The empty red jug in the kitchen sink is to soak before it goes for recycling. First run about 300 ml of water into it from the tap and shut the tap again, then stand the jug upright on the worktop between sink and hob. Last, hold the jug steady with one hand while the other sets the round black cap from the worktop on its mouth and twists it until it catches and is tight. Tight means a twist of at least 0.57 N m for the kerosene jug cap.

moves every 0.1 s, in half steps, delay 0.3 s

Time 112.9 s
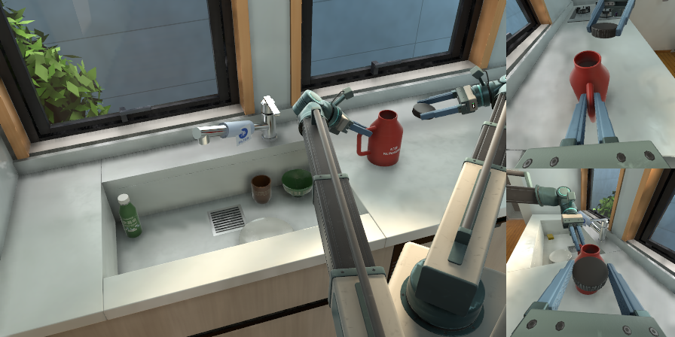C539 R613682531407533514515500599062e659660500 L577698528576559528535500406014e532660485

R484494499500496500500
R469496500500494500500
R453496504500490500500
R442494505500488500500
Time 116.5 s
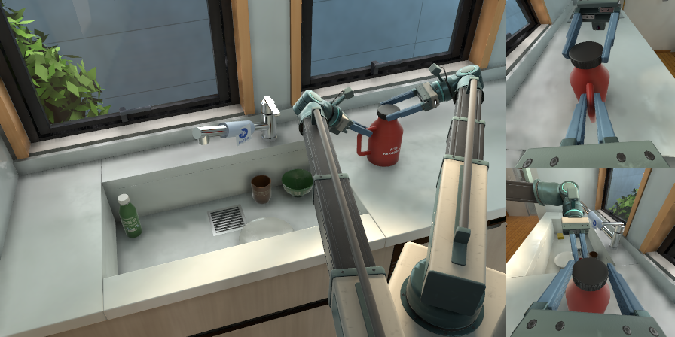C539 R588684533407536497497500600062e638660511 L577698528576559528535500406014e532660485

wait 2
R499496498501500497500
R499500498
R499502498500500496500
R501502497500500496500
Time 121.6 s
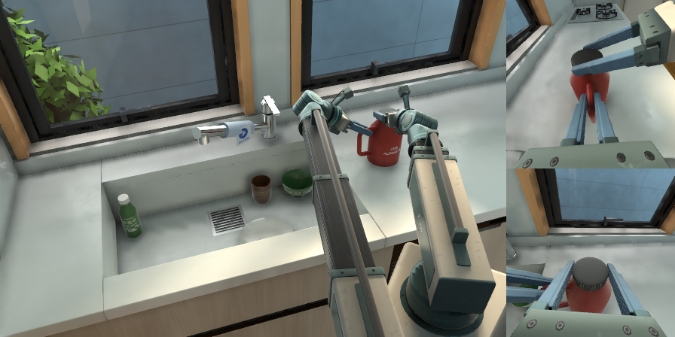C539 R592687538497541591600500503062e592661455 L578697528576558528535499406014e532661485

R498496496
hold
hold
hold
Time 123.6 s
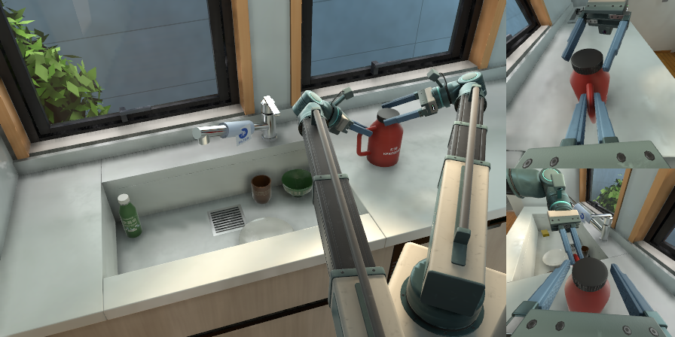C539 R589687534409540504504499600078e637661507 L577697528576558528535500406014e531661485

R501494497499500498460
R501494497499500498490
R501494497499500498490
R501494497499500498490
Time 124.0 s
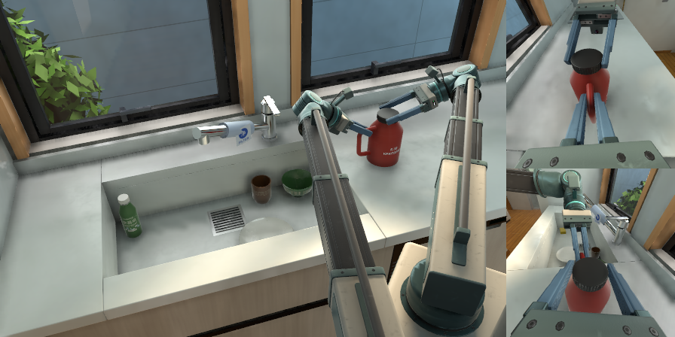C539 R588687533409541494493500600063e637661513 L577697528576558529535500406014e531661485

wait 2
R499494498499510498500
R500494500499520498500
R501496502499530498500
R500496504499536498500
R500496504499538498500
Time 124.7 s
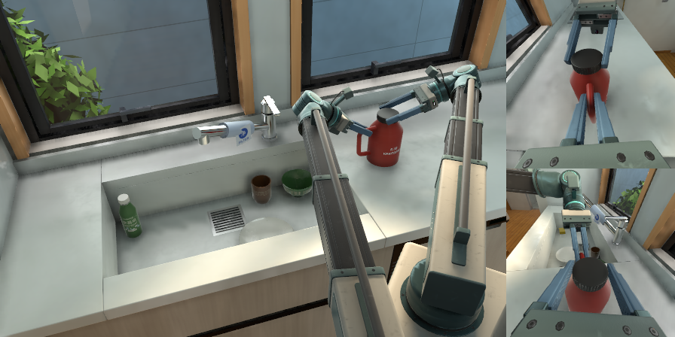C539 R588687534409541499499499600063e637661509 L577697528576558528535500406014e531661485

R502496504499538498500
R502496504499538498500
R502496504497538499500
R502496504497538499500
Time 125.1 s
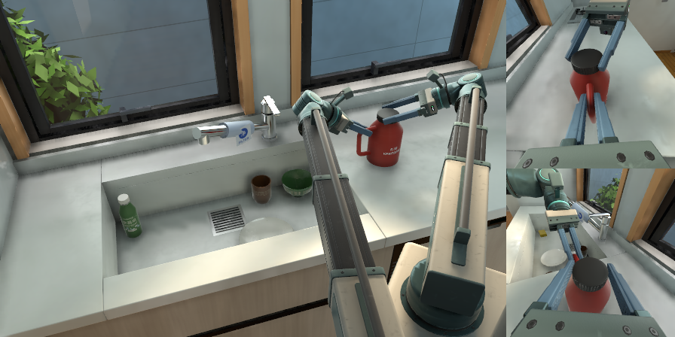C539 R588687535412541523525499597063e634661495 L577697528576558528535500406014e531661485

R502496504498538501500
R504496503498538501500
R504496503498538501500
R504496503498538501500
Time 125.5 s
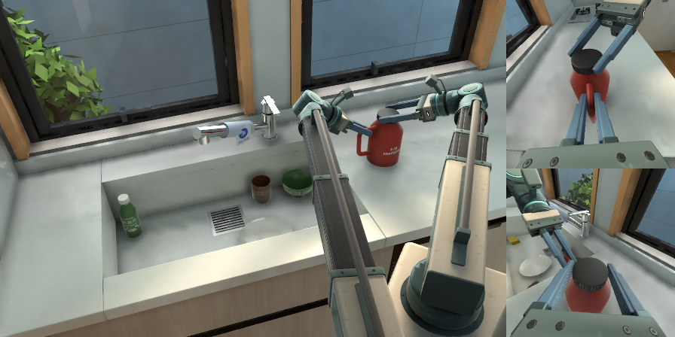C539 R589687536422541547551499586063e628661481 L577697528576558529535500406014e532661485

R504494503498538501500
R505494502498538501500
R505494502498538501500
R505494502498538501500
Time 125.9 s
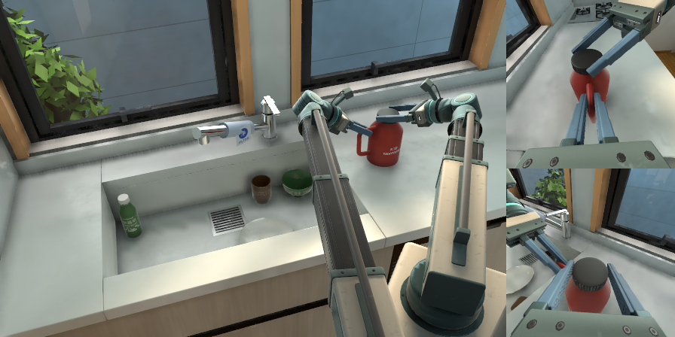C539 R590687537438541567574499568063e618661469 L577697528576558529535500406014e532661485

R505494502498540501500
R506496499498540501500
R506496499498538501500
R506496499499538503500
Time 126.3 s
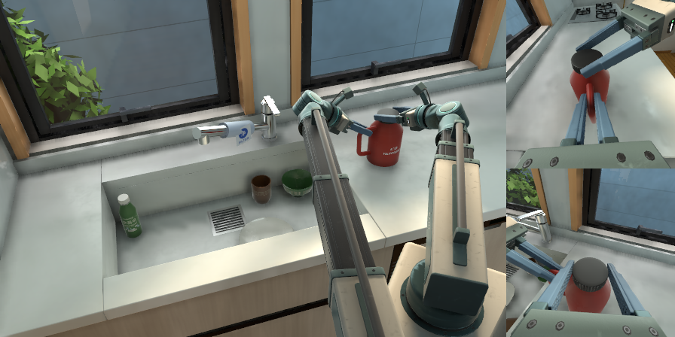C539 R591687537460541582590499544063e607661461 L577697528576558529535500406014e532661485

R506496499499538503500
R506496499499530503500
R504494498499522503515
R504494498499514503500
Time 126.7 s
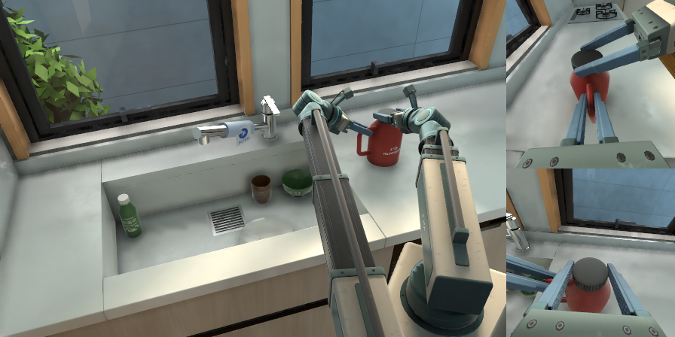C539 R592687538486541590599499516063e595661456 L578697528576558529535500406014e532661485

R501494497499508503500
hold
hold
hold
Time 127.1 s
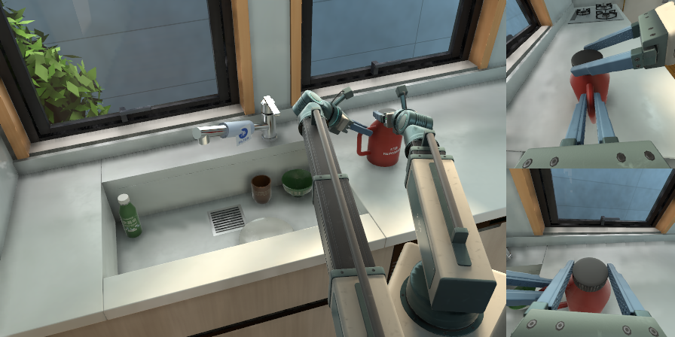C539 R592687538499541591600499502063e591661455 L578697528577558529535500406014e532661485

hold
hold
R499496498498490501500
R499498498498480501500
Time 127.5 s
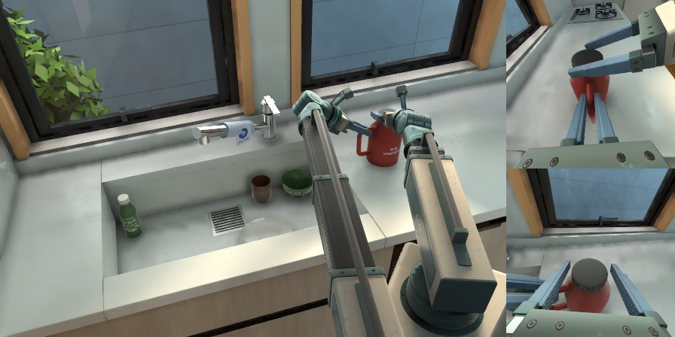C539 R592687538499541591600500501078e591661455 L577697528576558528535500406014e532661485

R496498497498466501500
R492496497498454501500
R489494496500440500500
R488492495502428499500
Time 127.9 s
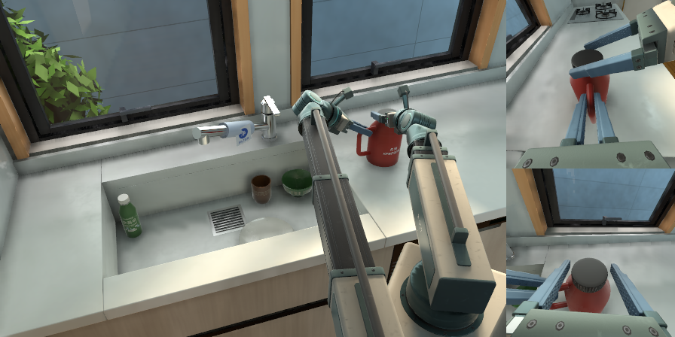C539 R592687538490542590599500511078e597661456 L577697528576558528535500406014e531661485

R490492494502422499500
R491494491500418500500
R490496489498416501500
R492496488497414499500
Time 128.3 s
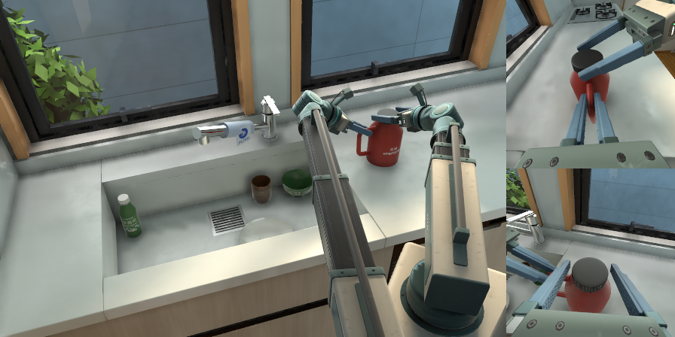C539 R590687537450541576584500555078e616661468 L577697528576558528535500406014e531661485

R495496487499414498500
R497496486499418498460
R498496487497434499460
R498496492497454499460
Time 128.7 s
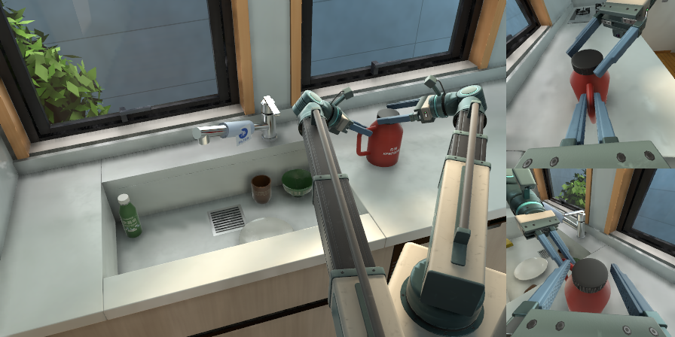C539 R588687535415541534537500593078e634661494 L577697528576558528535500406014e531661485

R499496494499476498500
R500496496499492498460
R501496497499498498490
R499496498499500498490
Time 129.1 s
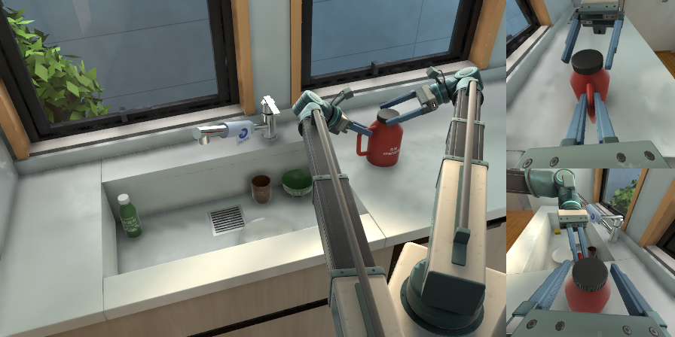C539 R588687534409541496495500600065e637661513 L577697528576558529535500406014e531661485

R499496498499500498490
hold
hold
hold
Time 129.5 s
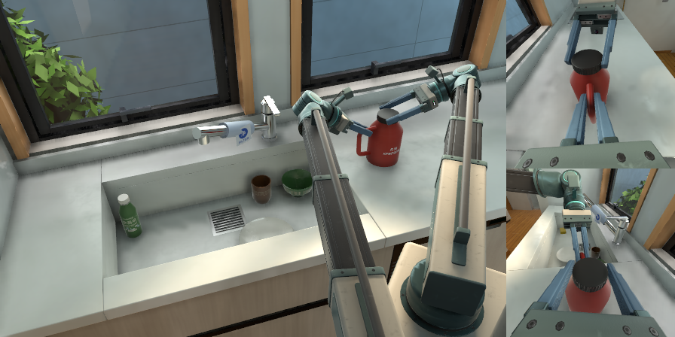C539 R588687533409541494494500600062e637661513 L577697528576558529535500406014e531661485

hold
hold
R499496498499510498500
R500496500499520498500
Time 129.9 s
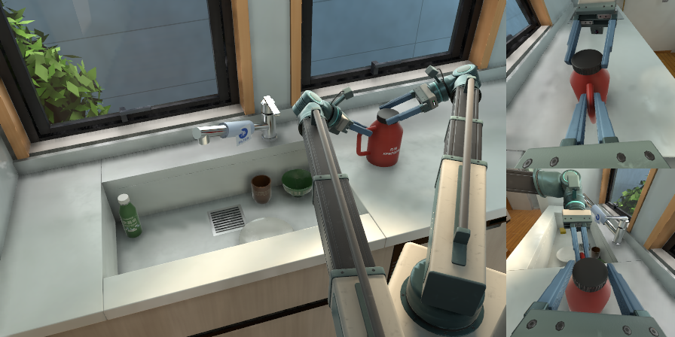C539 R588687533409541494494500600062e637661513 L577697528576558529535500406014e531661485

R499496503499530498500
R499496503499536498500
R500496504499540498500
R500496504499538498500
R502496504499538498500
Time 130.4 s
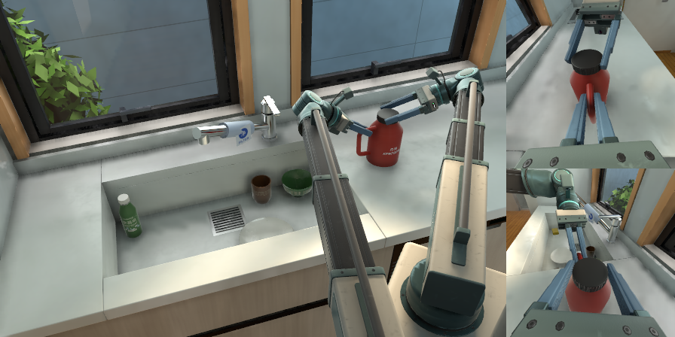C539 R588687534409541509510500599062e636661502 L577697528576558529535500406014e531661485

R502496504499540498500
R502496504499540498500
R502496504499538498500
R502496504499538498500
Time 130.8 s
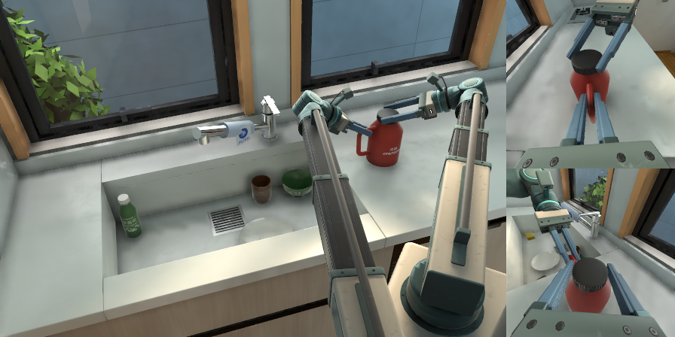C539 R589687535416541535538500592062e631661488 L577697528576558529535500406014e531661485

R504496503499538498500
R504496503499538498500
R504496503500536500500
R503494501500534500500
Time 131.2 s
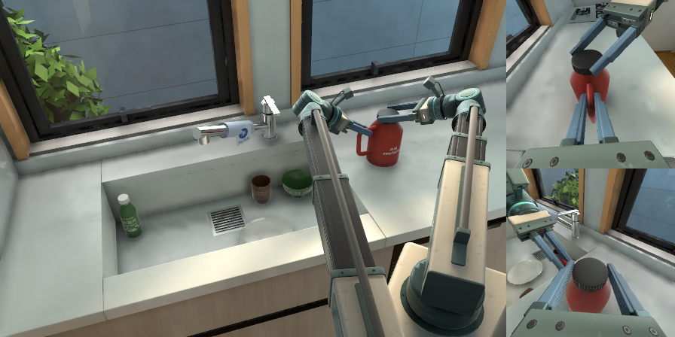C539 R589687536430541558563500577062e623661475 L577697528576558529535500406014e532661485

R504494500500530500500
R504494500500528500500
R504494500498528501500
R504496500498530501500
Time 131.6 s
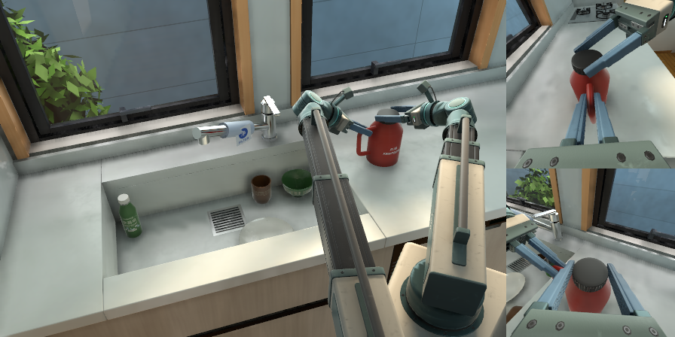C539 R590687537447541574582500558062e614661465 L577697528576558529535500406014e532661485

R504496500498530501500
R504496500498532501500
R505496502498530501500
R504496500498524501500
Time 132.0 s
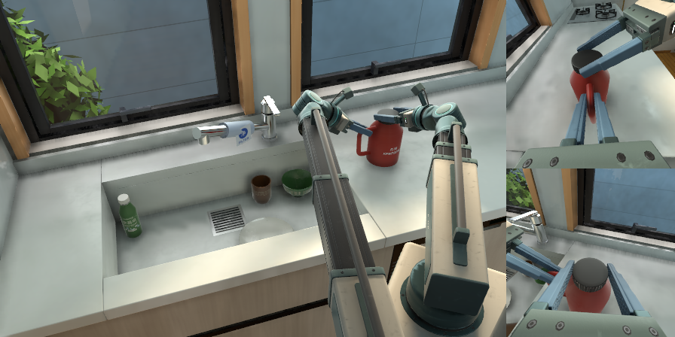C539 R591687537464541583592500540062e606661460 L577697528577558528535500406014e531661485

R499496498500498500500 L499494498501500497500
hold
hold
hold
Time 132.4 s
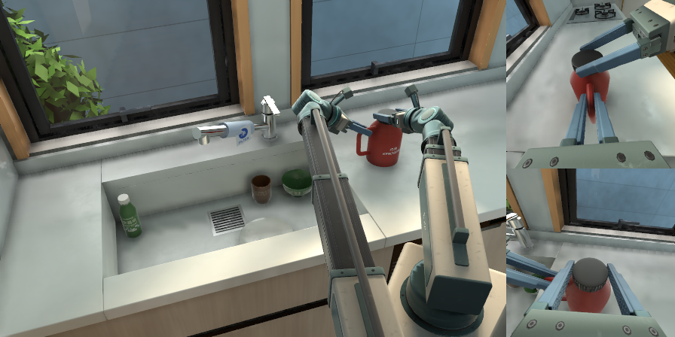C539 R591687537476541588597500526062e601661458 L577697528577558528534500406014e531661485

hold
R501496497500504500500
R503496496500510500500
R504496498500516500500
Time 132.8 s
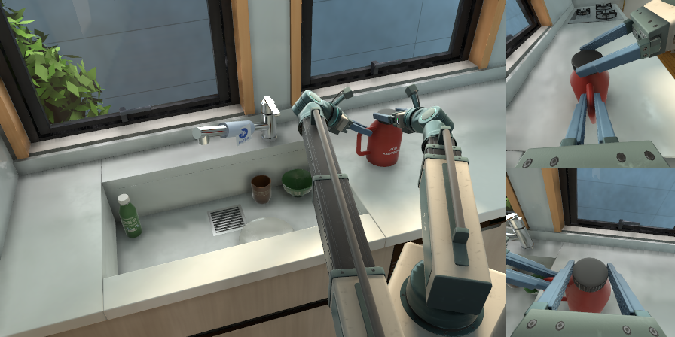C539 R591687538475541588596500528062e602661458 L577697528577558528535500406014e531661485

R504496500500518500500
hold
hold
hold
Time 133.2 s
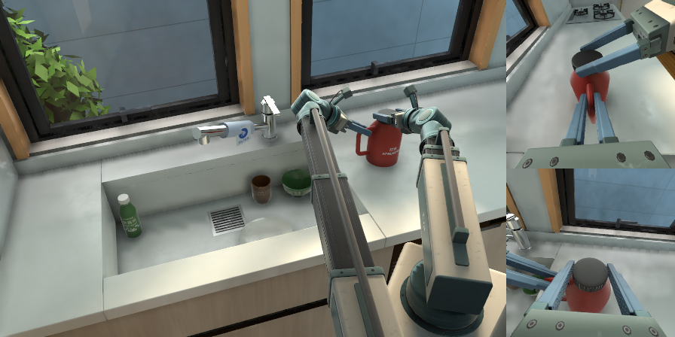C539 R591687537479541589597500523062e599661457 L577697528577558526532500405014e531661487

R504496498500508500518 L506504495498492505531
L509510495497488508500
hold
hold
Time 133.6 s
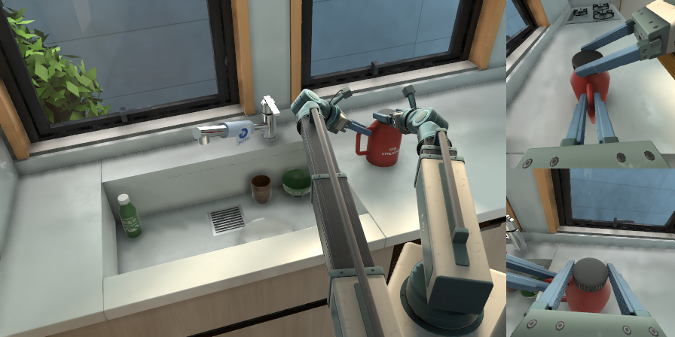C539 R591687537481541589598500521062e599661456 L577697528577558526533500405014e531661486

L502500499
hold
R499496498500500500500
hold
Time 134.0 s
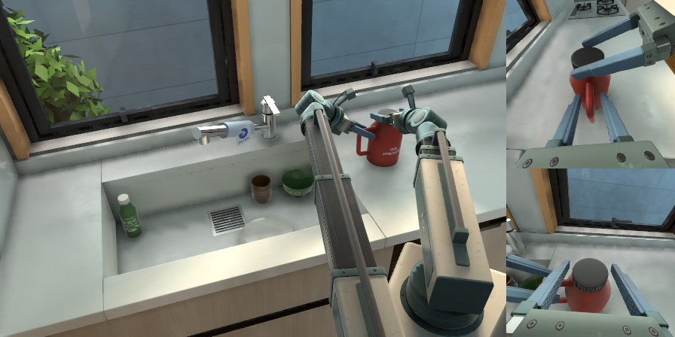C539 R592687538484541590598500518080e598661456 L578699528574560529537500407045e533661485

hold
hold
hold
hold
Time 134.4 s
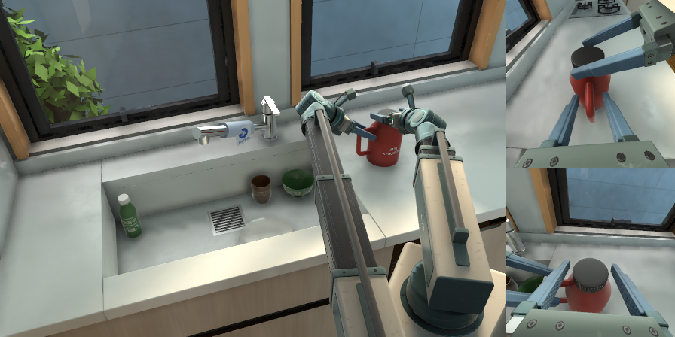C539 R592687538484541590598500518080e598661456 L578699528574561529537500407045e534661484

L501498497
hold
L501496497500500500500
hold
hold
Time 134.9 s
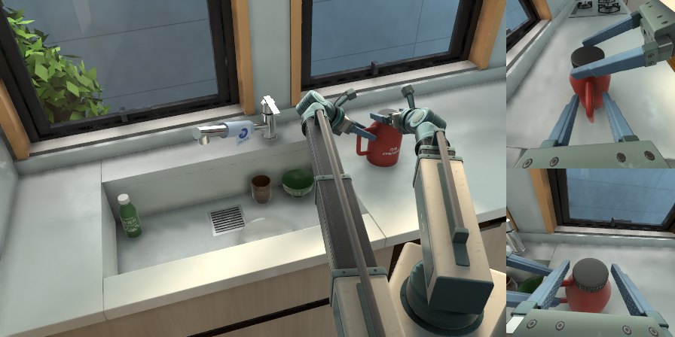C539 R592687537484541590598500518080e598661456 L578699528574561529537500407045e534661484

R501492497 L499492498
R501482497e501486502 L499484498e502486504
R501468497e501472502 L501470497e501472502
R501454497e500462500 L501454497e501462502
R499442498e500456500 L501442497e498456501
R499438498e501454497 L499438498e496454500
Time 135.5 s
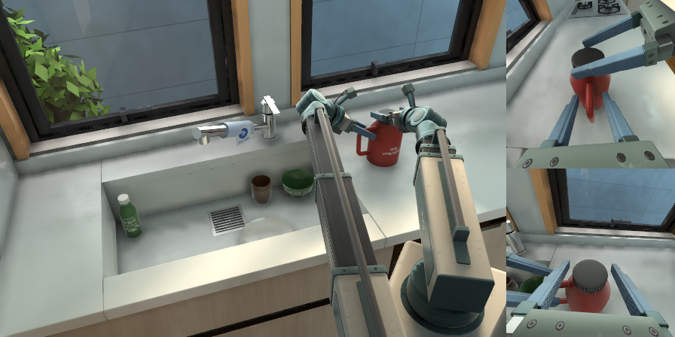C539 R592684537484541590598500518080e598658456 L578697528574561529537500407045e534658484

R501442497e501456497 L499442498e498456501
R501444497e502456499 L499444498e498456501
R499448498e500456500 L501448497e501456502
R499448498e500456500 L501448497e501456502
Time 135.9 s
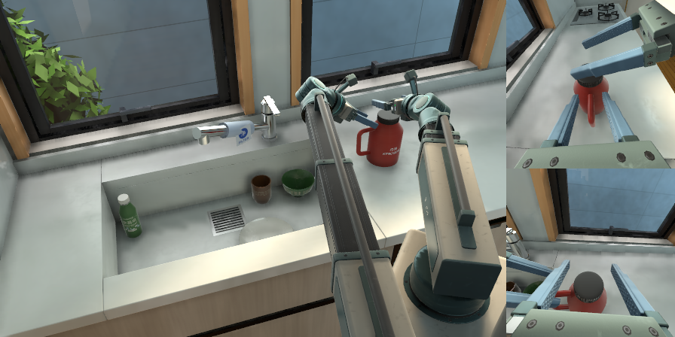C539 R592673537484540590598500518080e598648456 L578685528575560530537500407045e533648484

R501446497e500456500 L501446497e501456502
R501444497e500456500 L499444498e499456503
R498446496e500456500 L499446498e499456503
R498454496e499456503 L499454498e504456503
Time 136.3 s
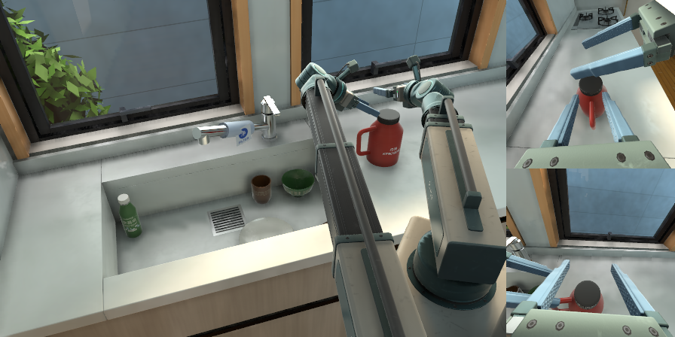C539 R592664538484540590598500518080e598640456 L578677528574560530537500407045e533640484

R501468497e500464504 L501468497e506464504
L501484497
hold
hold
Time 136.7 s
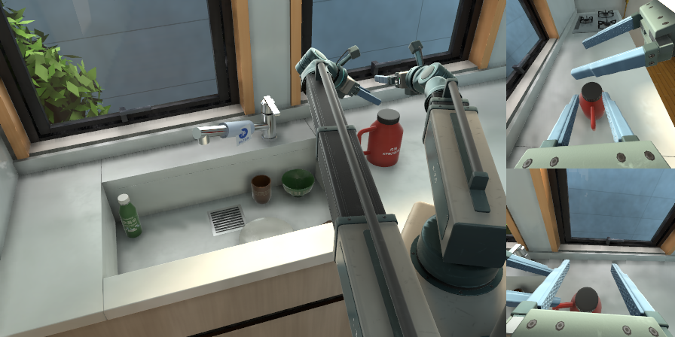C539 R592655537484541590598500518080e598628456 L578667528574561529537500407045e534628484

hold
hold
hold
R499494498
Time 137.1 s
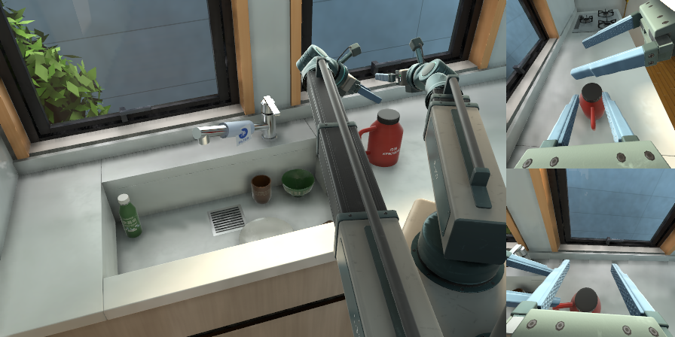C539 R592655537484541590598500518080e598628456 L578667528574561529537500407045e534628484

hold
hold
hold
hold
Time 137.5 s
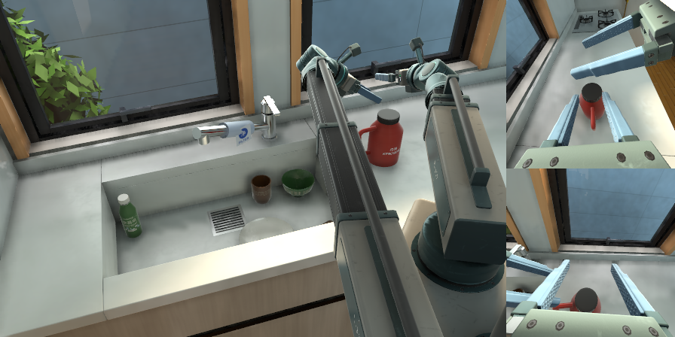C539 R592654538484541590598500518080e598628456 L578667528574561529537500407045e534628484

hold
hold
hold
hold
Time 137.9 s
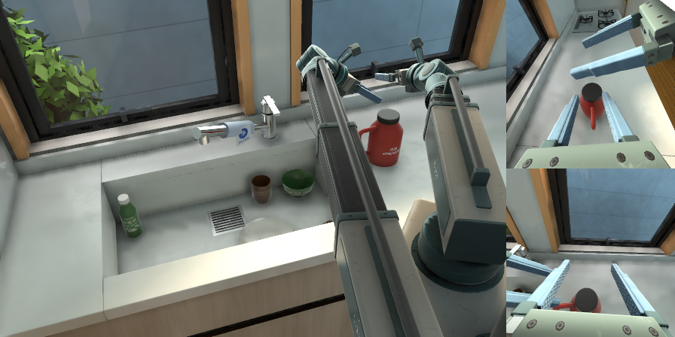C539 R592654538484541590598500518080e598628456 L578667528574561529537500407045e534628484

done
